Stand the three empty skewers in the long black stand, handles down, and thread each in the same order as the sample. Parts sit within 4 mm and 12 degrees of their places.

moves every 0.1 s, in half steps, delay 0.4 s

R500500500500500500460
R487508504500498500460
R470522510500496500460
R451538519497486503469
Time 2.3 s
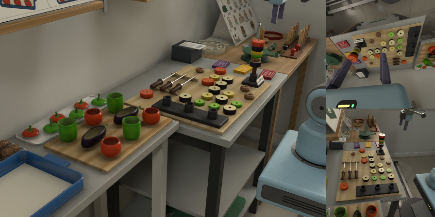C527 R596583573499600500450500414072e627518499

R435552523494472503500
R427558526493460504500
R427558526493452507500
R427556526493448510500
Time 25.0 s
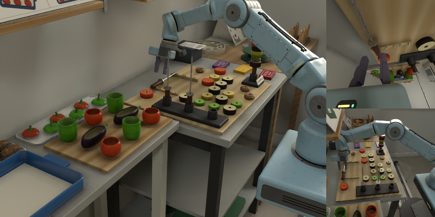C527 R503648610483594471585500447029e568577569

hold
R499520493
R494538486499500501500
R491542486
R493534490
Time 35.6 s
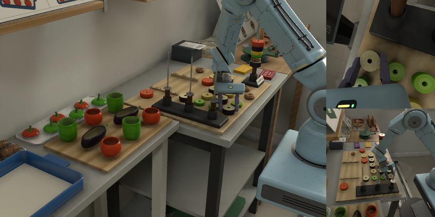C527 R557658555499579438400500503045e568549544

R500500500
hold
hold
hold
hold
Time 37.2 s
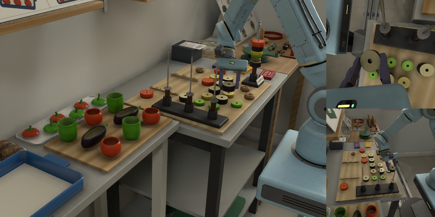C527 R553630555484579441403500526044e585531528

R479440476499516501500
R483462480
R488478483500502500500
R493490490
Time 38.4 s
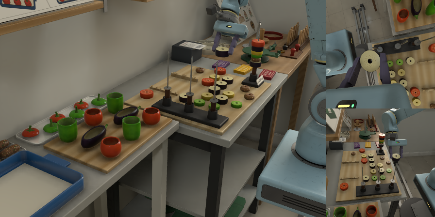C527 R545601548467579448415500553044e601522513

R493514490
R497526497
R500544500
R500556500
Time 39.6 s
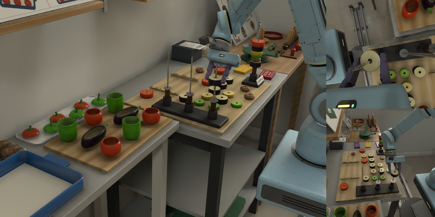C527 R540627541467578448415499553044e586528518

R500516500
R499508501500500500510
R500502500500500500508
R500500500
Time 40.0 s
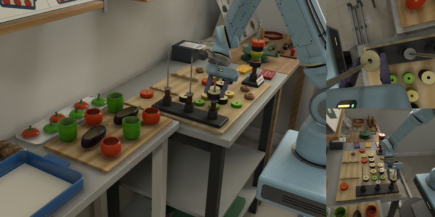C527 R540637541467579448415499553044e579532522

hold
hold
hold
R510500524
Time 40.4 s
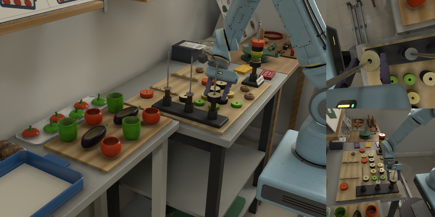C527 R540638541467579448415499553052e579533523

R520500551500498500500
R523502565501486499500
R521506562501472499500
R518512559501466499500
R516514555501464499500
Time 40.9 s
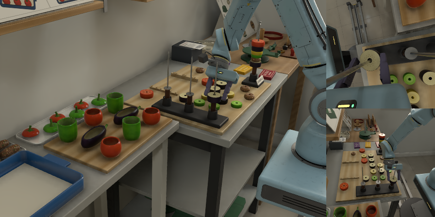C527 R542638544467579448415499553052e579534526

R516514552501462499500
R515516551501462499500
R516518552500462500500
R515518551497464500500
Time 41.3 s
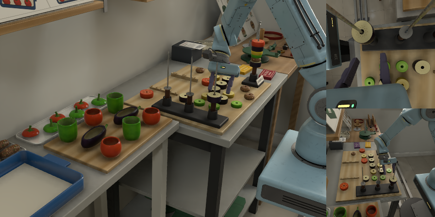C527 R546639558479580443406500534052e576539536

R515520548497468500500
R513520544497474500500
R510520532497486500500
R507520521500496500500
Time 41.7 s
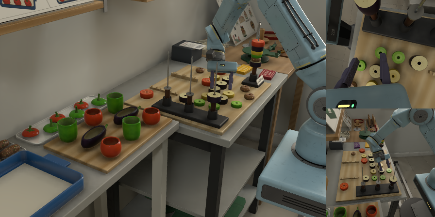C527 R550643569497580440400500506052e573547546

R504514510
hold
R500500500500500500500
hold
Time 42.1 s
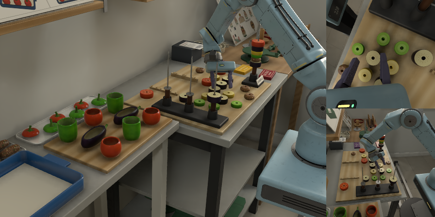C527 R552647578506578438400500490052e572553553

R500500500
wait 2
R500522494
R498544490
R497546489
R500534492e483516500
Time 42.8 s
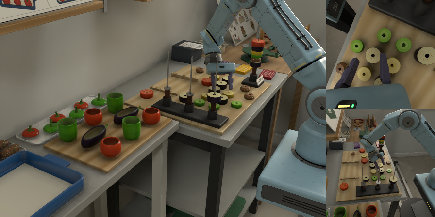C527 R553648578506579439400500490052e572553553

R501520493
R500510497
hold
hold
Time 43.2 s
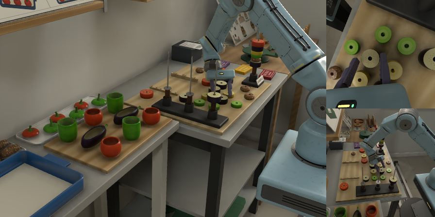C527 R552656576506579438400500490052e568558554

R500500500501500501489
hold
hold
hold
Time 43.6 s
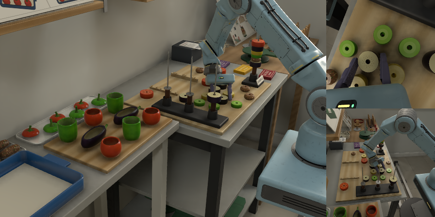C527 R552658576506579438400500490052e568558555

hold
R500500500500500500492
hold
R500500500499500499504
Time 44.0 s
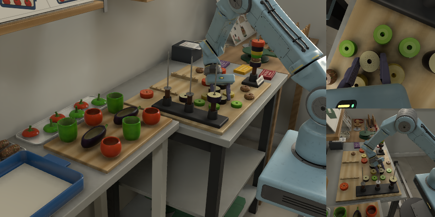C527 R552658576506579439400500490046e568558554

hold
hold
hold
hold
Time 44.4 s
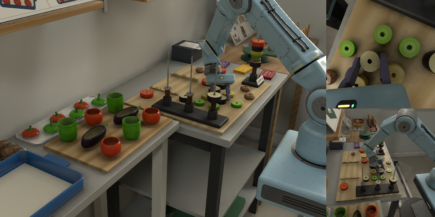C527 R552658576506579439400500490045e568558554

R499476501501498501500
R496450499501500501500
R487428493500510500500
R479418490500518500500
R470412488500526500500
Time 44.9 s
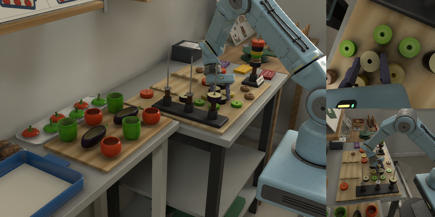C527 R552657576506579439401500489045e568557554

R464414485500532500500
R459418482500534500500
R456420479499534501500
R453422476499536501500
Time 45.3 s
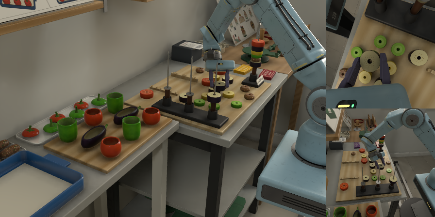C527 R549642575500579439400500499045e572550549

R453424476500534500500
R453426471500534500500
R456432471500532500500
R461440471499524501500
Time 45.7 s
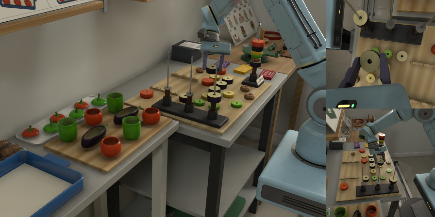C527 R539621570483579441404500528045e578539537

R467452474500516503500
R476468476
R486480480500502500500
R493492490
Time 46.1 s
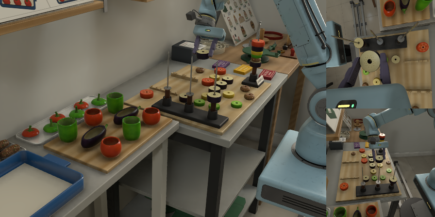C527 R529606563470579447413500549045e582532526

hold
hold
hold
hold
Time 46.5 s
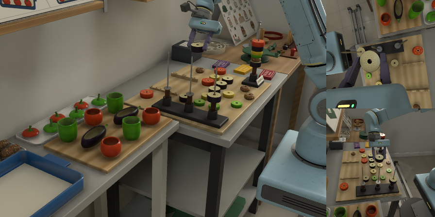C527 R526601559468579448415500552045e584530523

R488500483
R478500468
R480502466
R487506479
R493516490
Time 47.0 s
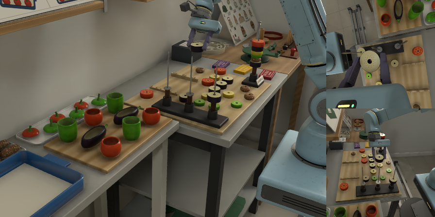C527 R525601558468579448415500552045e584530522

R496528496
R500542500
R501556501e473514505
R500568500
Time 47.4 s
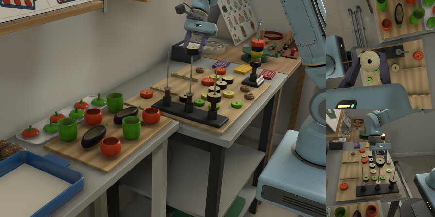C527 R521603553468579448415500552045e583530520

R499574499
R500576500
R500572500
R501566499
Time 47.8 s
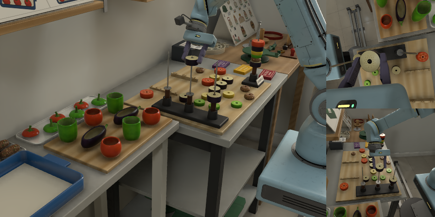C527 R521615553468579448415499552045e577533521

R500554500
R500540500
R500528500
R500516500
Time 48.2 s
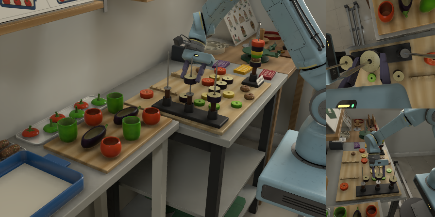C527 R521631553468579448415499552045e570538525

R500508500500500500510
R500502500500500500507
hold
hold
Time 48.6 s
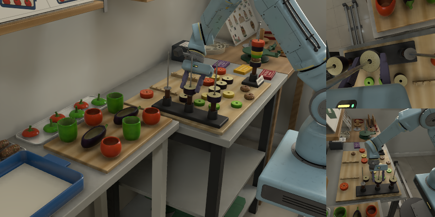C527 R521637553468579448415499552045e567541527

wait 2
R507500524
R513500547500498500500
R509502554501486499500
R501506545504472499500
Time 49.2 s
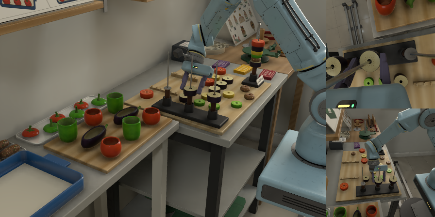C527 R521638553468579448415499552052e567542528

R496510538504466499500
R496510533504464499500
R495510528503464497500
R492512526501464499500
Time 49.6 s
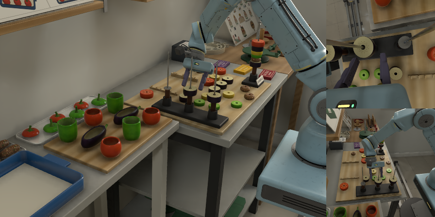C527 R523638563474580446410499543052e566546535

R492514528500462500500
R492514528497462500500
R492514526496464499500
R492514526496466499500
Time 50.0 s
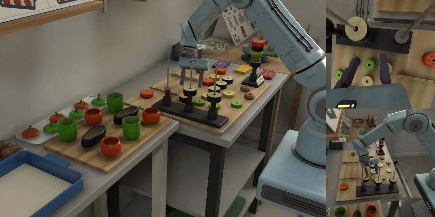C527 R521641569490581442401500517052e563553542

R493516524497470500500
R495518523497476500500
R496520518497486500500
R496522516
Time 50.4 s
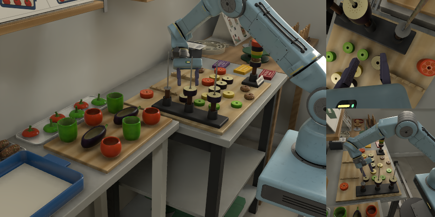C527 R520643575507580440401501489052e559562549

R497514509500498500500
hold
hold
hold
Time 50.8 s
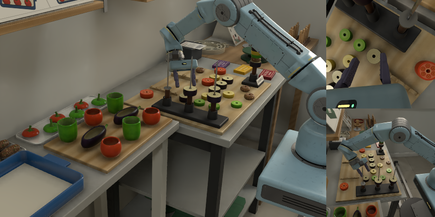C527 R519648579514579440403500477052e557569554

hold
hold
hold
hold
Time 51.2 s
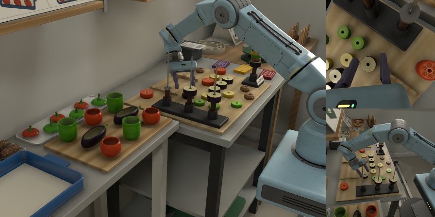C527 R519648580515579440403500477052e557570554

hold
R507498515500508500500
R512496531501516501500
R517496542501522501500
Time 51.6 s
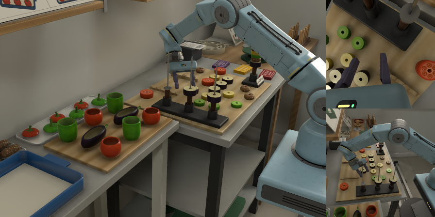C527 R519648580515579440403500477052e557570554

R517496545501528501500
R519496549500532500500
R519496549500534500500
R517498545500530500500
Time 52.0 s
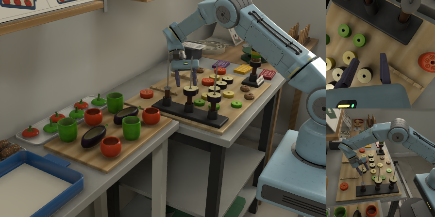C527 R521648585508579440401500487052e559570557

R516500538499522501500
R513506530499512501500
R512510520
R506508508
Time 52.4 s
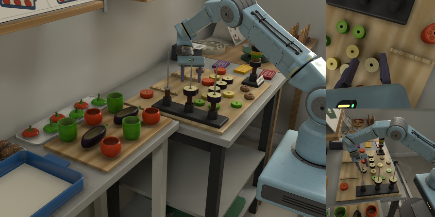C527 R525647596494579439401500511052e564571562

hold
hold
hold
hold
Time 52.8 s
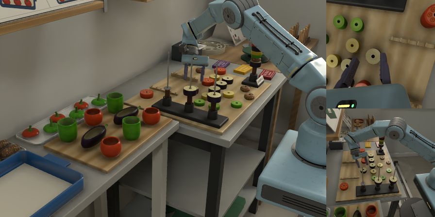C527 R527648600490579439401500516052e566573566

R497522497499500499500
R496544493e483524500
R496548490
R498536490
R500520497
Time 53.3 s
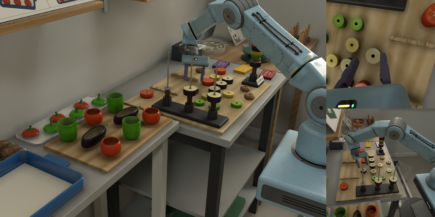C527 R527650600490579439401500516052e566574566

R499510499
hold
hold
R500500500500500500489
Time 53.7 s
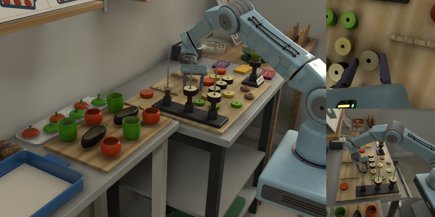C527 R526658598490579439401500516052e563578566

hold
hold
hold
R500500500500500500491
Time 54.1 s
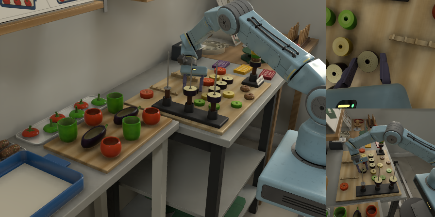C527 R526658598490579439401500516052e563578566

hold
hold
R500474497501500499504
R497446494501504499500
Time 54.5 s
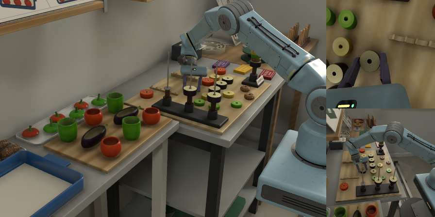C527 R526658598490579439401500516045e563578566

R490418485501512501500
R483406478500522500500
R477398466500530500500
R473400459500536500500
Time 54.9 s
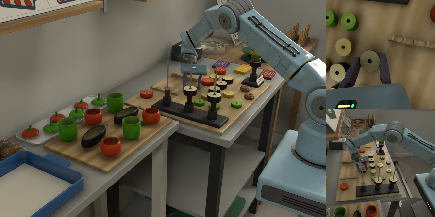C527 R526653598490579440401501517045e564574564

R468402452500538500500
R467406448500538500500
R464410445500538500500
R464414445499536501500
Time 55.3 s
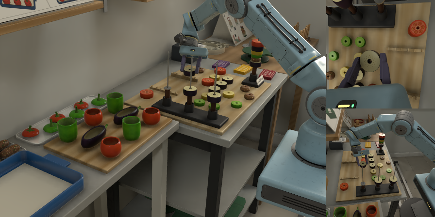C527 R521631591477579443407500538045e567558553

R465426449499528501500e509456431
R468440458500520500500
R473462468500510500500
R481476479
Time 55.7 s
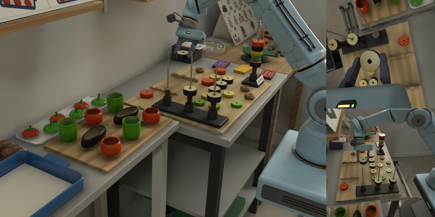C527 R514612579462579452422500562045e570544536

R490488490
R497496497
hold
hold
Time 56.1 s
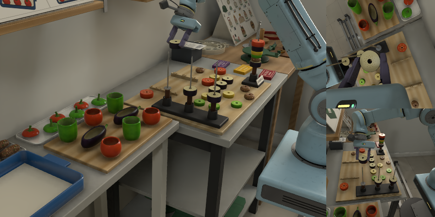C527 R508602572458579455428500569045e571539528

hold
R487500485
R476502471
R476504471
R483506480
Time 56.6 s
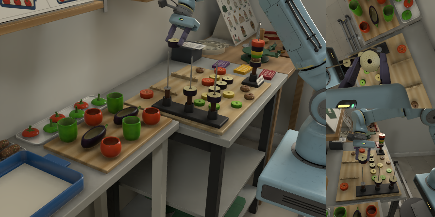C527 R508602571458579455428500569045e571539527

R491514489
R499528496
R501542501
R500556500
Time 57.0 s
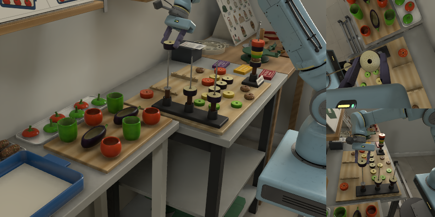C527 R503602566458579455428500569045e569539524

R499568499
R500574500
R501576501
R500572500
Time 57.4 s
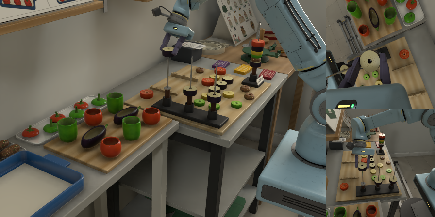C527 R503609565458579455428500569045e568540525

R500564500
R500556500
R500542500
R501528499
